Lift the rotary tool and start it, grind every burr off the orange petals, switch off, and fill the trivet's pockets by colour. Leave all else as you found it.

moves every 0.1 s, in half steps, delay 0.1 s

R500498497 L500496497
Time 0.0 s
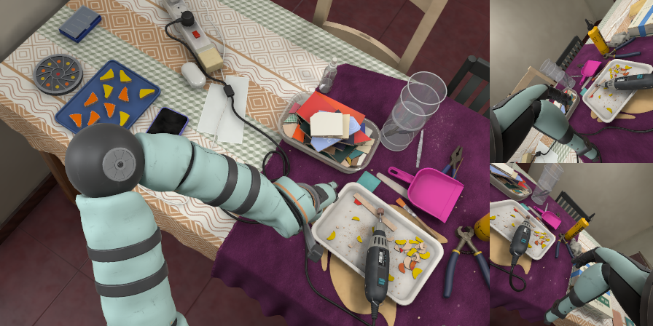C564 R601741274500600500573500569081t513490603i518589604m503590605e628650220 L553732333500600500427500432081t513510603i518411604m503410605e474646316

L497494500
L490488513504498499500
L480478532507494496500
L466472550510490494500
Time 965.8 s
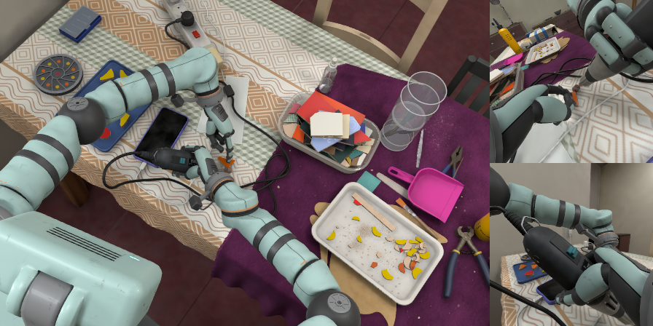C564 R486770377424559525508470595015t509514606i516545602m504536594e558732286 L505786395473592472414490550000t527434579i524408602m504467554e442731378

hold
hold
Li494513503
hold
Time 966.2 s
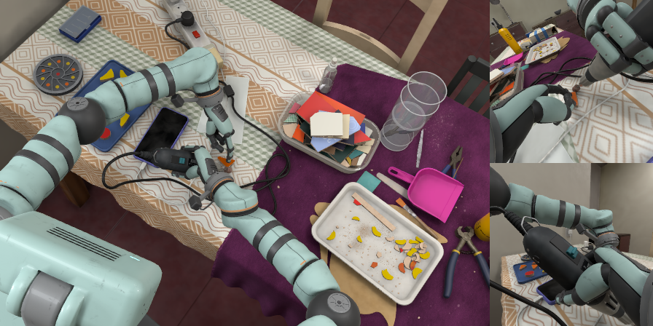C564 R486770377424559525508470595015t509514606i516545602m504536594e558732286 L505786395473592472414490550000t527434579i524409602m504467554e442731378

hold
hold
hold
Li494512504
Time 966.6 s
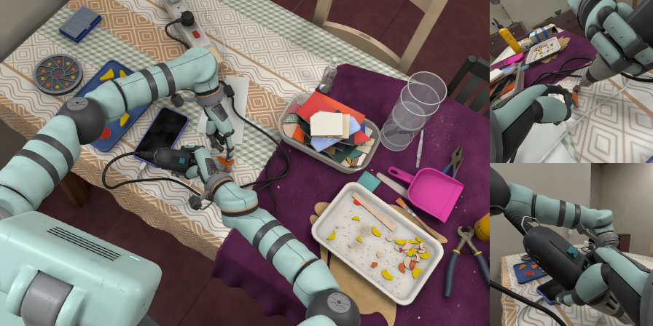C564 R486770377424559525508470595015t509514606i516545602m504536594e558733287 L505786396473592472414490550000t527434579i524410602m504467554e442731378

hold
hold
Li495509503
hold
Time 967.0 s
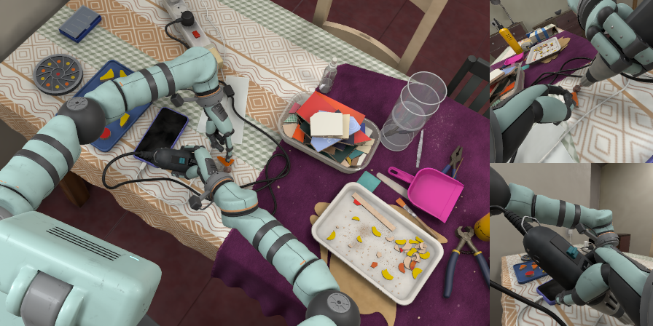C564 R486770377424559525508470595015t509514606i516545602m504536594e558733287 L505786396473592472414490550000t527434579i523410603m504467554e442730378

hold
R503496500
Li495509502
hold
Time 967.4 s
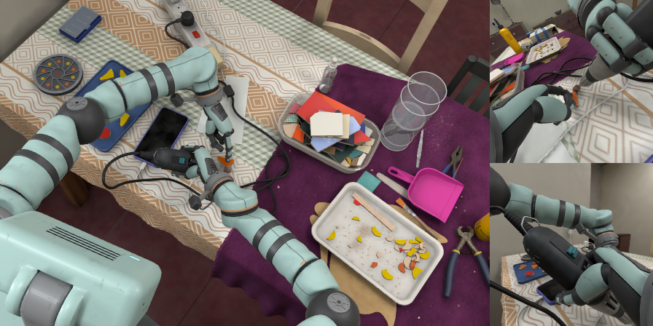C564 R486770378424559525508470595015t509514606i516545602m504536594e558732287 L505786396473592472414490550000t527434579i524409603m504467554e442730378

Li495508502
hold
Li495507502
hold
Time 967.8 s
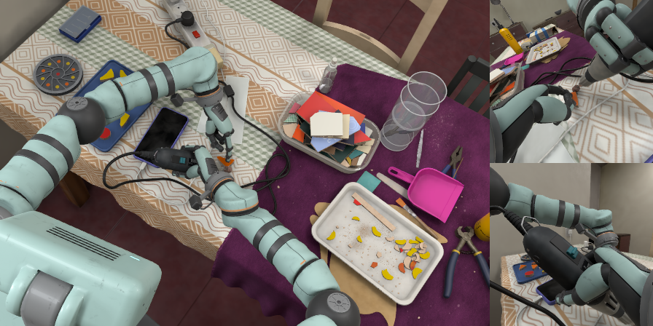C564 R486770378424559525508470595015t509514606i516545602m504536594e558732287 L505786396473592472414490550000t527434579i524409603m504467554e442731378

hold
Li496507502
Li496506502
hold
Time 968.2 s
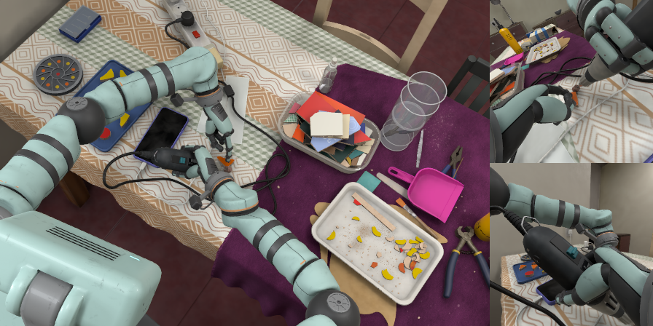C564 R486770378424559525508470595015t509514606i516545602m504536594e558732287 L505786396473592472414490550000t527434579i524409602m504467554e442731378

hold
hold
R503496500 Li495506502
hold
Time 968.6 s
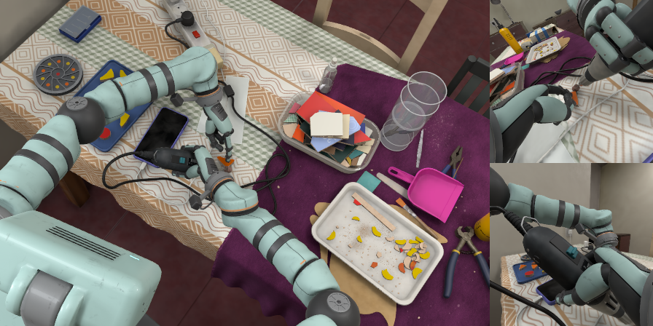C564 R486770378424559525508470595015t509514606i516545602m504536594e558732287 L505786396473592472414490550000t527434579i524408602m504467554e442731378

hold
hold
hold
hold
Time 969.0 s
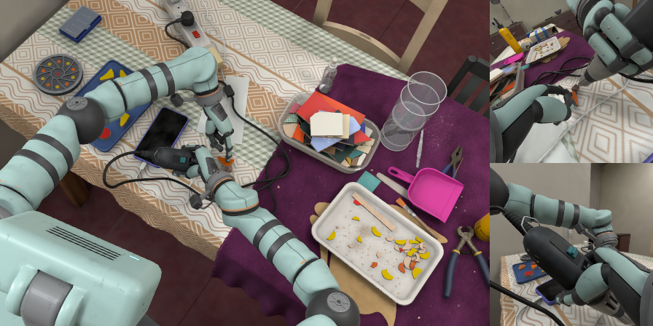C564 R487770378424559525508470595015t509514606i516545602m504536594e558732287 L505786396473592472414490550000t527434579i524408602m504467554e442731378

R502494499
R502494499500498500500
R503494497 Li495506501
R503494497500498500500
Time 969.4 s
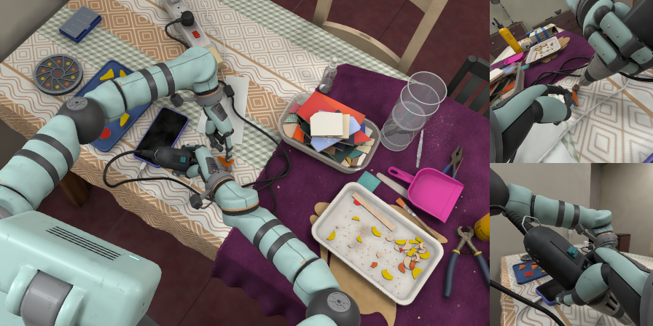C564 R487770378423559525507470595015t509514606i516545602m504536594e558732287 L505786396473592472414490550000t527434579i524408602m504467554e442731378

hold
Li495507502
Li495506502
hold
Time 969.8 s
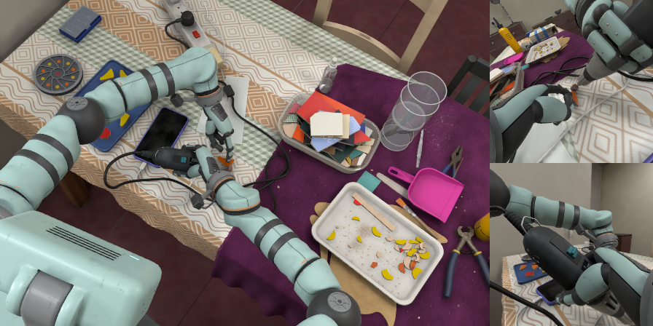C564 R487770378423559524507470595015t509514606i516545602m504536594e558732287 L505786396473592472414490550000t527434579i524408601m504467554e442731378

hold
hold
Li494506503
R503496500
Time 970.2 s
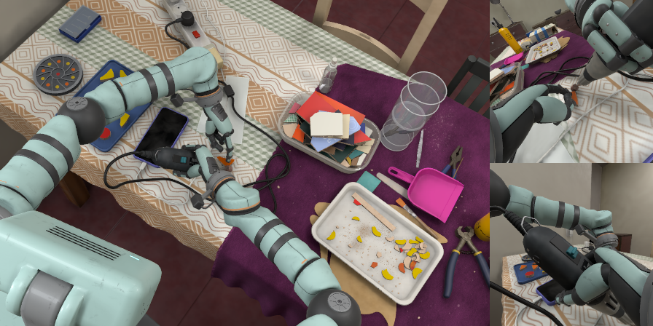C564 R487770378423559524507470595015t509514606i516545602m504536594e558732287 L505786396473592472414490550000t527434579i524407601m504467554e442731378

Li494507503
hold
hold
hold
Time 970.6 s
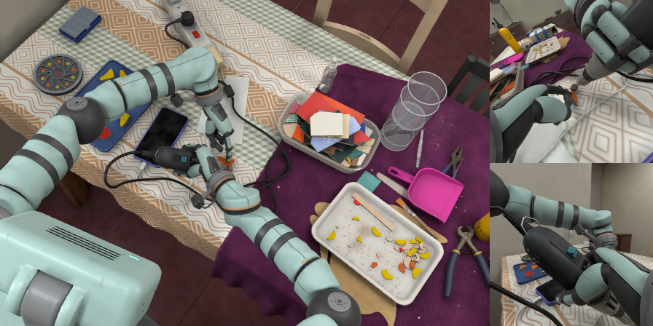C564 R487770378423559524507470595015t509514606i516545602m504536594e558732287 L505786396473592472414490550000t527434579i524407602m504467554e442731378

Li494508503
hold
hold
hold
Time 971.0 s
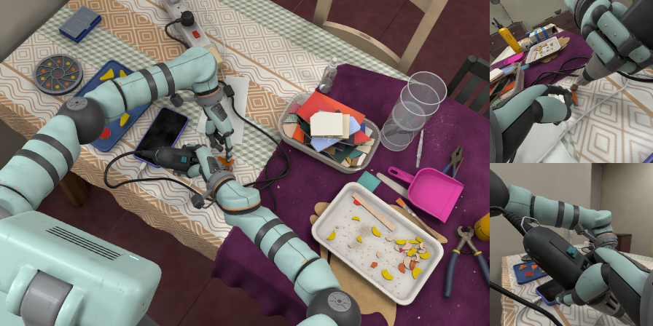C564 R487770378423559524507470595015t509514606i516545602m504536594e558732287 L505786396473592472414490550000t527434579i524407602m504467554e442731378

Li495509502
hold
R500496500 Li495508502
hold
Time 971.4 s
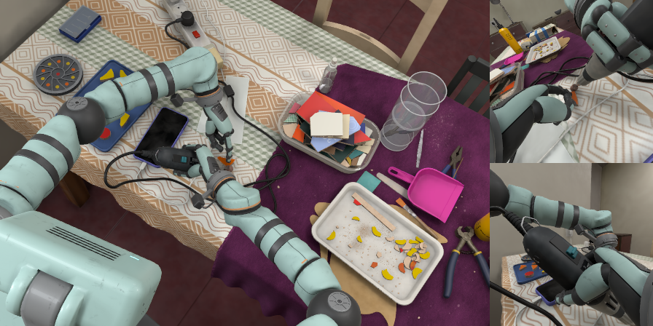C564 R487770378423559524507470595015t509514606i516545602m504536594e558732287 L505786396473592472414490550000t527434579i524407602m504467554e442731378

hold
R502496499 Li495508502
R502496499499498498500
R502496499 Li495509503
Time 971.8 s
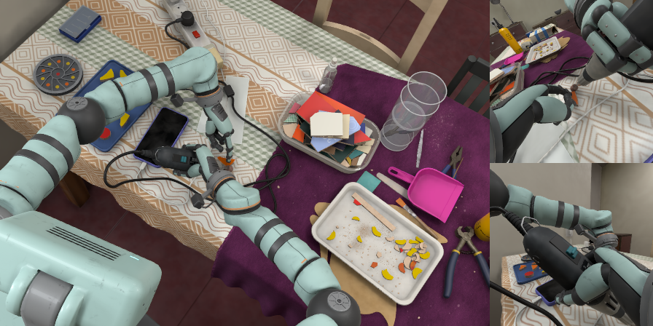C564 R487770378423559524507470595015t509514606i516545602m504536594e558732287 L505786396473592472414490550000t527434579i524407602m504467554e442731378

R502496499500498500500
hold
hold
R502496499
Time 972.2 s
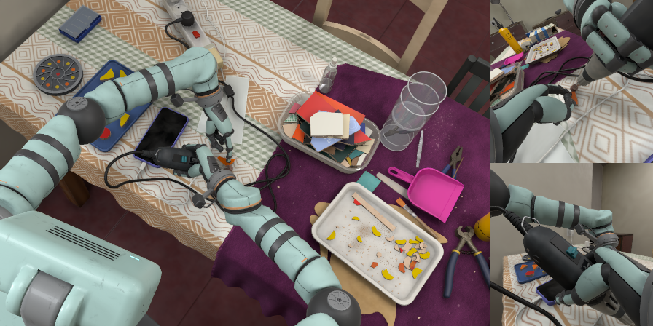C564 R487770378423559523506470595015t509513606i516545602m504536594e558731287 L505786396473592472414490550000t527434579i524407602m504467554e442731378

R502496499502498499500 Li495510503
hold
R502496499500498500500
R502496496
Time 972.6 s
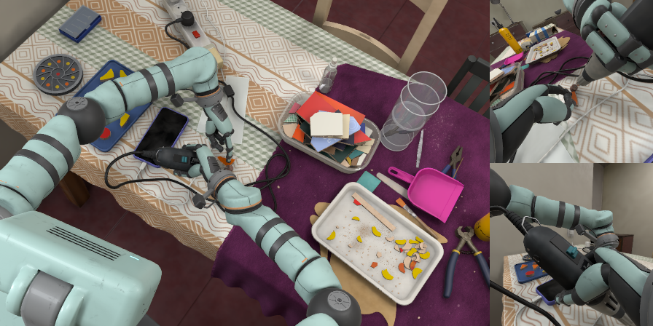C564 R487770378423559523505469595015t509514606i516545602m504536594e558731287 L505786396473592472414490550000t527434579i524407602m504467554e442731378

hold
R502496499500498500500 Li495510503
hold
R502496499499498498500
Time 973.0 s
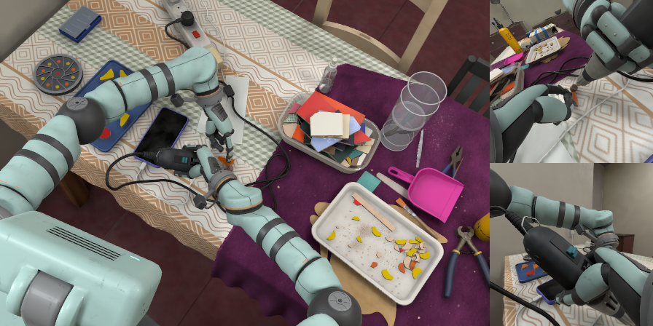C564 R487770377423559523504469595015t509514606i516545602m504536594e558731287 L505786396473592472414490550000t527434579i524407602m504467554e442731378

R500496497
R500496497500498500500
Li495511503
R502494499500498500500
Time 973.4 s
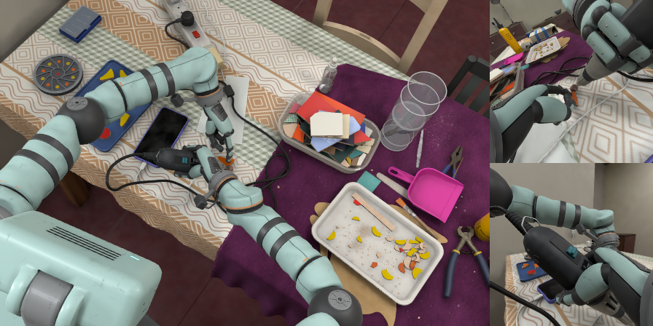C564 R487770377422559521503470595015t509514606i516545602m504536594e558730287 L505786396473592472414490550000t527434579i524407602m504467554e442731378

hold
hold
hold
hold
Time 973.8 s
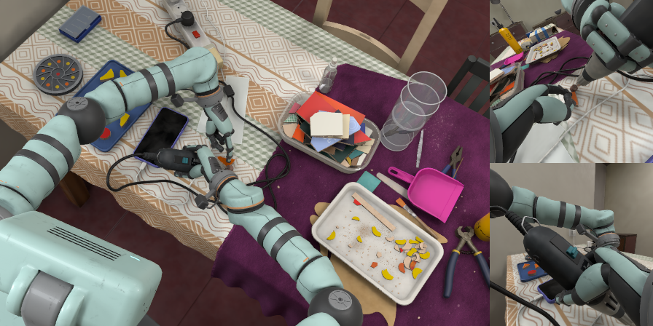C564 R488770377422559521503470595015t509514606i516545602m504536594e558730287 L505786396473592472414490550000t527434579i524408602m504467554e442731378

R502496499
R503496497500498500500
hold
R502496499502498499500
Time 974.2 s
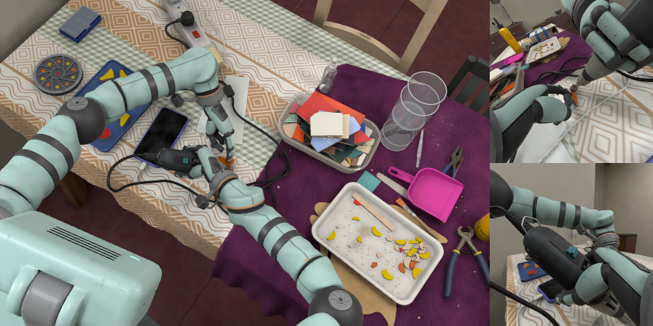C564 R488770377422559521502470595015t509514606i516545602m504536594e558730287 L505786396473592472414490550000t527434579i524408602m504467554e442731378

hold
R500496497499498498500 Li495510504
hold
R502496499500498500500
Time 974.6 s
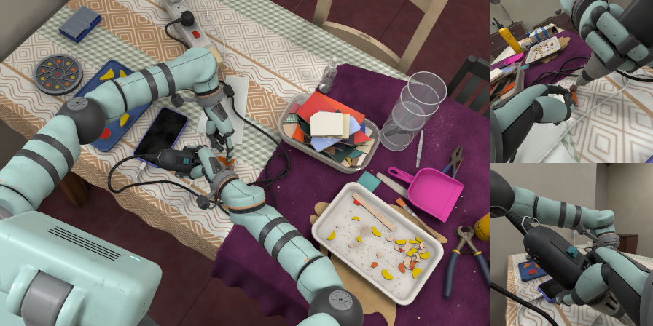C564 R488770377422560520501469595015t509514606i516545602m504536594e559730287 L505786396473592472414490550000t527434579i524408602m504467554e442731378

R502496499500498500500 Li495509503
Li495510503
R500496497500498500500 Li495511503
hold
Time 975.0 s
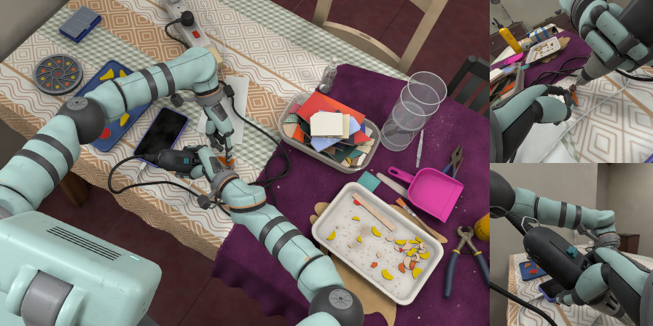C564 R488770377422559519500470595015t509514606i516545602m504536594e559729287 L505786396473592472414490550000t527434579i524408603m504467554e442731378

R502496499500498500500
R502496499 Li495510502
hold
R502496499499498498500
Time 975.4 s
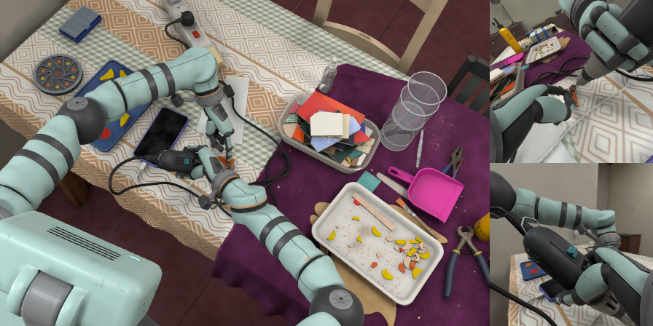C564 R488770376422559519500470595015t509514606i516545602m504536594e559729287 L505786396473592472414490550000t527434579i524408602m504467554e442731378

hold
R502496499500498500500
hold
R500496497502498499500 Li495511503
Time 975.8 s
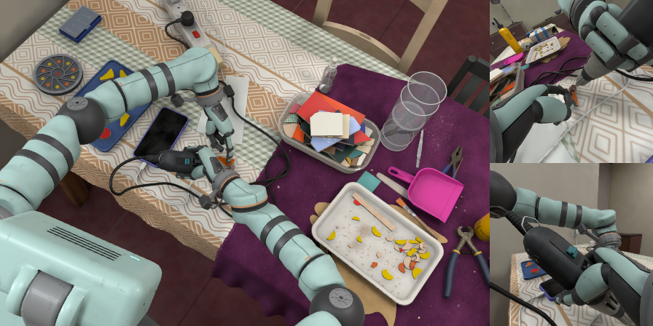C564 R488770376421559518499470595015t509514606i516545602m504536594e559729287 L505786396473592472414490550000t527434579i524408602m504467554e442731378

hold
R502494499500498500500
hold
R502496499500498500500
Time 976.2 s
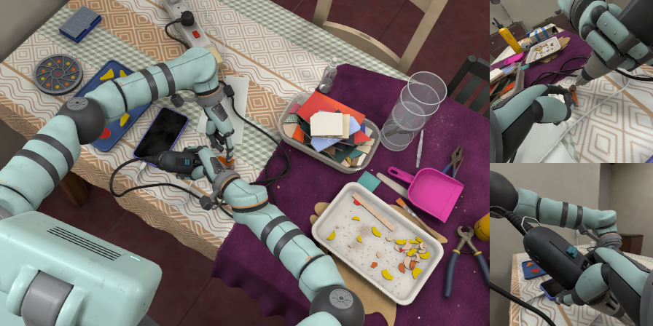C564 R488770376421559517498469595015t509514606i516545602m504536594e559729287 L505786396473592472414490550000t527434579i524408602m504467554e442731378

hold
hold
R502496499500498500500 Li495510503
hold
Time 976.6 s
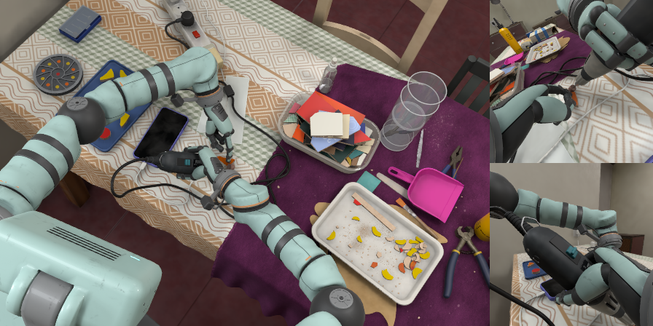C564 R488770376421559517497469595015t509514606i516545602m504536594e559728287 L505786396473592472414490550000t527434579i524408602m504467554e442731378

R500496497499498498500
hold
R502494499500498500500
hold
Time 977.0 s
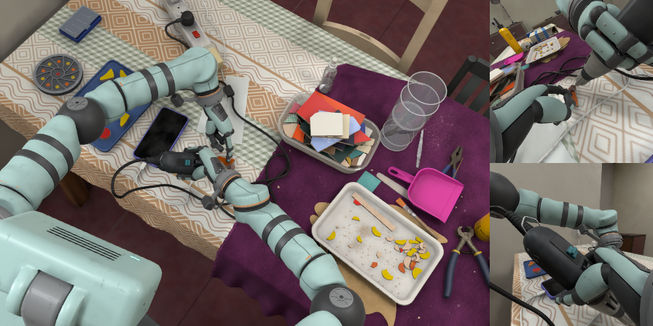C564 R488770376421560515496470595015t509514606i516545602m504536594e559728288 L505786396473592472414490550000t527434579i524408602m504467554e442731378

R502496499500498500500
hold
R500496497 Li495509503
hold
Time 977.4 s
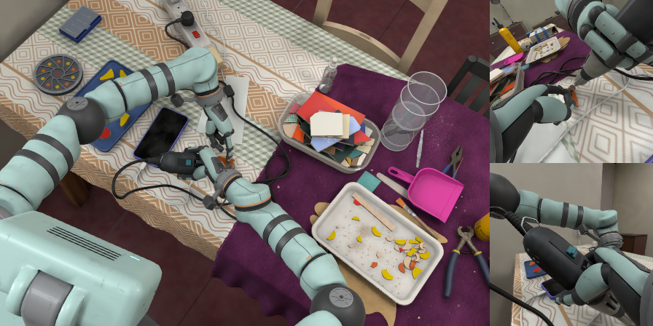C564 R489770376421559515495470595015t509514606i516545602m504536594e559728288 L505786396473592472414490550000t527434579i524408602m504467554e442731378

R502496499500498500500
R502496499
hold
R502496496499498498500
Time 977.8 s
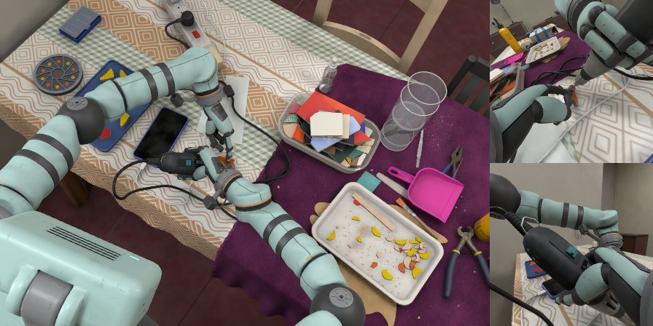C564 R489770375421559514494470595015t509514606i516545602m504536594e559728288 L505786396473592472414490550000t527434579i524408602m504467554e442731378

hold
R502496499500498500500
hold
hold
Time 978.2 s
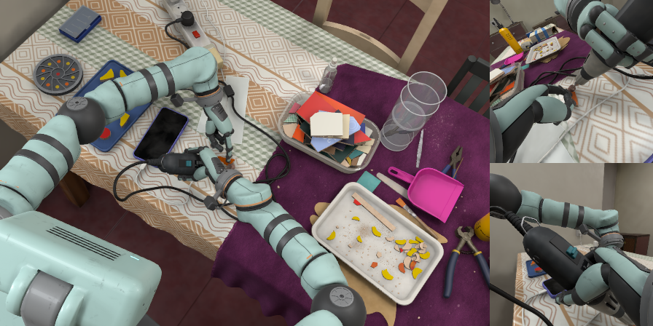C564 R489770375421559513493470595015t509514606i516545602m504536594e559727288 L505786396473592472414490550000t527434579i524408602m504467554e442731378

hold
hold
hold
R502496499
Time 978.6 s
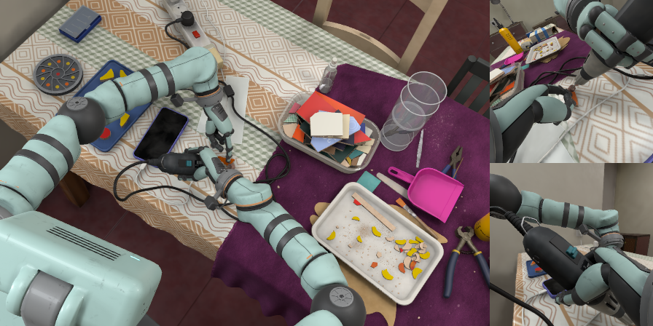C564 R489770375421559513493470595015t509514606i516545602m504536594e559727288 L505786396473592472414490550000t527434579i524408602m504467554e442731378

R502496499500498500500 Li494509502
hold
R502496499
hold
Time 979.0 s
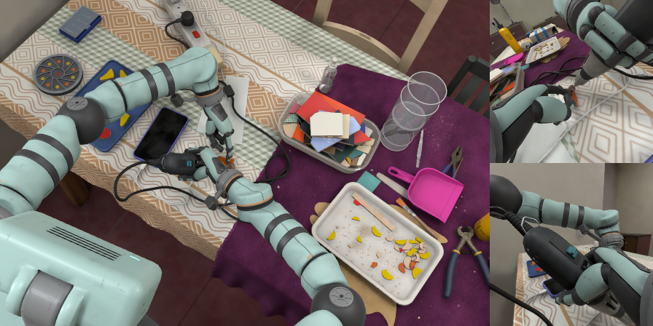C564 R489770375420559513493470595015t509514606i516545602m504536594e559727288 L505786396473592472414490550000t527434579i524408602m504467554e442731378

R502496499502498499500
hold
R500496497499498498500
hold
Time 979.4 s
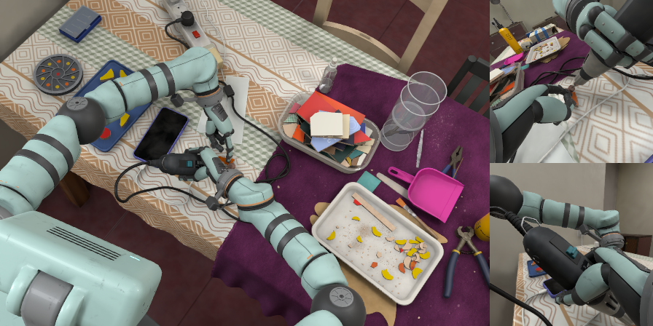C564 R489770375420559512492469595015t509514606i516545602m504536594e559727288 L505786396473592472414490550000t527434579i524408602m504467554e442731378

R502496499500498500500 Li494509503
hold
hold
R500496497
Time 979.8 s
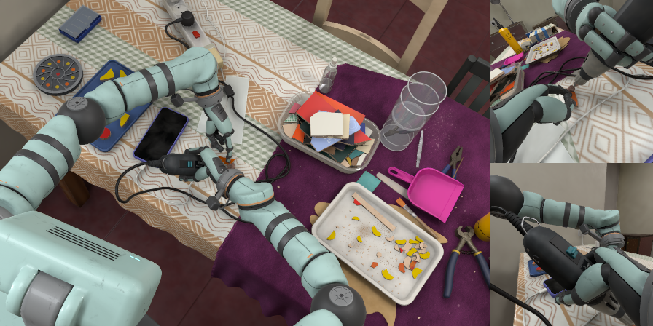C564 R489770375420559511491470595015t509514606i516545602m504536594e559727288 L505786396473592472414490550000t527434579i524408602m504467554e442731378

R502496496500498500500
hold
Li495509503
hold
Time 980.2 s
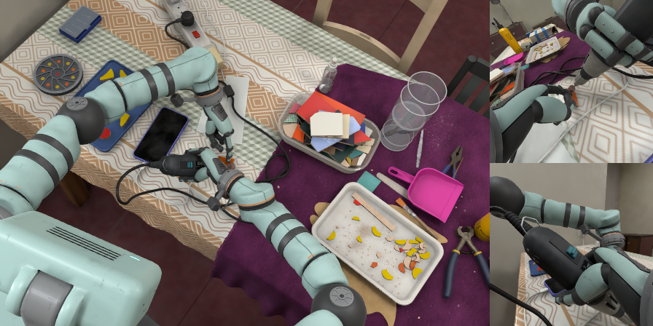C564 R489770374420559511490470595015t509514606i516545602m504536594e559727288 L505786396473592472414490550000t527434579i524408602m504467554e442731378

R502496499500498500500
hold
Li495508503
hold
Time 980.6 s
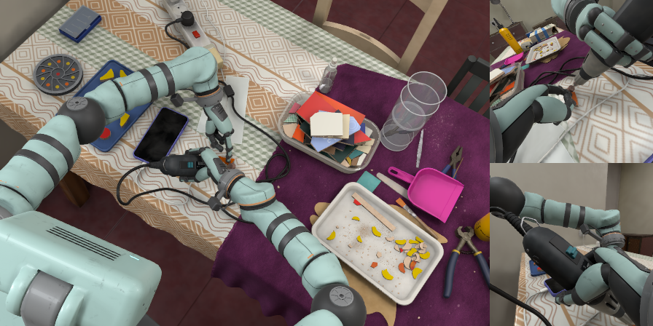C564 R490770374420559510490470595015t509514606i516545602m504536594e559727288 L505786396473592472414490550000t527434579i524408602m504467554e442731378

R500494497499498498500
Li495507502
R502496499
hold
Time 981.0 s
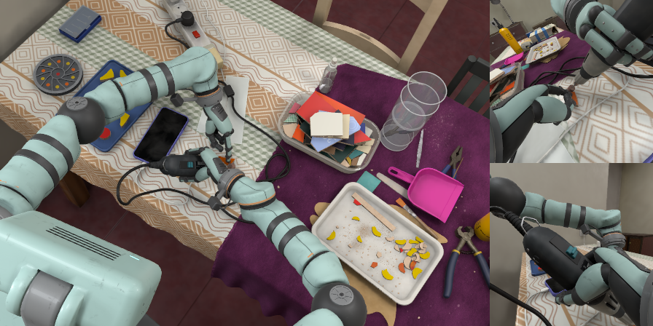C564 R489770374420559509489470595015t509514606i516545602m504536594e559726288 L505786396473592472414490550000t527434579i524408602m504467554e442731378

hold
R502496499502498499500
hold
R502496499
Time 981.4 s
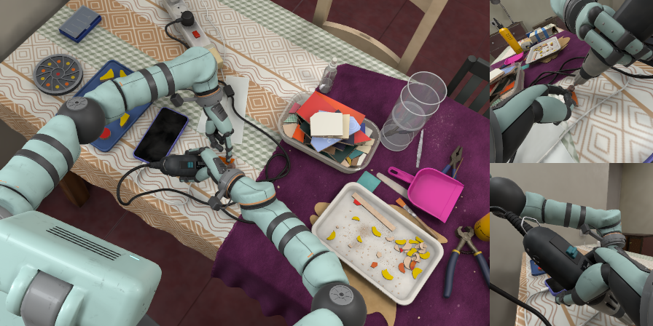C564 R490770374420560509488470595015t509514606i516545602m504536594e559726288 L505786396473592472414490550000t527434579i524407602m504467554e442731378

Li495507502
hold
Li495508502
hold
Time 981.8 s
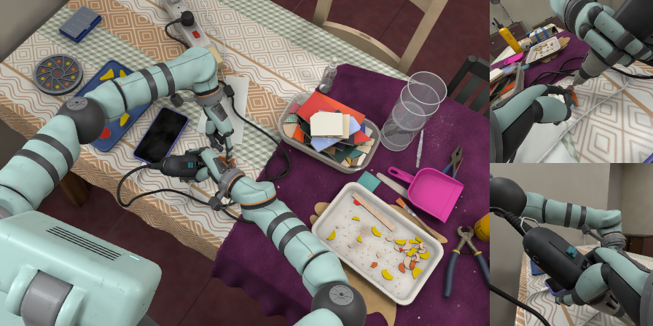C564 R490770374420560509488469594015t509514606i516545602m504536594e559726288 L505786396473592472414490550000t527434579i524407602m504467554e442731378

R503496497
R503496497498498501500
Li495509502
hold
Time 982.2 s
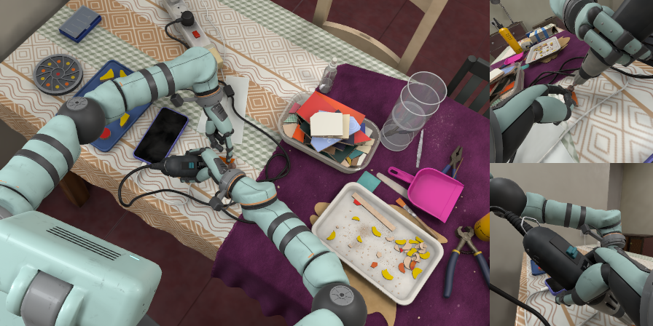C564 R490770374420559508488470595015t509514606i516545602m504536594e559726288 L505786396473592472414490550000t527434579i524407602m504467554e442731378

R500496500
Li495508503
hold
hold
